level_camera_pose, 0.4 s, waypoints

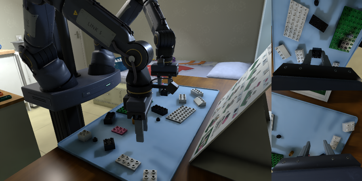R 0 291 439, -1 100 0, -24 0 -97, 45. L 113 279 740, 0 100 0, -92 0 39, 31. Base. Camera 346, -2 34 94, 100 7 0
R500573360499600500476500403045 L528570435500600500408500539031 B500500500

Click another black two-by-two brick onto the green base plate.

R503574328500600500489500401045 L497570423500600500414500551000
